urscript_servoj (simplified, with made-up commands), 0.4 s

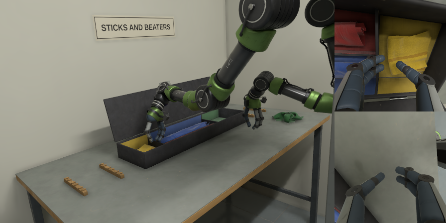R joints -13 -23 135 -18 -76 -154, 366 -192 887, 0 0 -100, -97 25 0, 24, tips 0 -21 146, 12 20 146, -12 20 147. L joints -12 36 58 -47 -102 -84, 665 191 870, 1 12 -99, 0 99 12, 25, tips 0 22 146, 12 -20 147, -12 -20 147. Torso joints 636. Base. Camera -286 959 1295, 72 -65 -24, -68 -73 -8
right: servoj([-0.2192, -0.3988, 2.3532, -0.3115, -1.3227, -2.6888])
right: rq_move(207)
right: set_thumb([0.000, -0.021, 0.146])
right: set_index([0.012, 0.020, 0.146])
right: set_middle([-0.012, 0.020, 0.147])
left: servoj([-0.2151, 0.6303, 1.0113, -0.8198, -1.7722, -1.4657])
left: rq_move(205)
left: set_thumb([0.000, 0.022, 0.146])
left: set_index([0.012, -0.020, 0.147])
left: set_middle([-0.012, -0.020, 0.147])
set_torso([0.636])
set_base([0.000, 0.000, 0.0000])

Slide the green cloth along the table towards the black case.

right: set_middle([-0.012, 0.021, 0.147])
left: servoj([-0.2066, 0.6309, 1.0295, -0.7868, -1.7802, -1.4825])
left: set_middle([-0.012, -0.021, 0.147])
set_base([0.000, 0.000, -0.0003])
